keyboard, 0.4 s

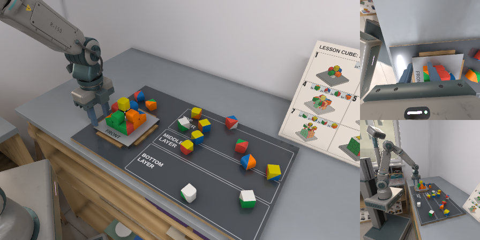R -244 514 610, 0 100 1, 56 -1 83, 39. Camera 1351, 0 65 76, 100 -1 0

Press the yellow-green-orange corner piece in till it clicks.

> a1 r8 w1
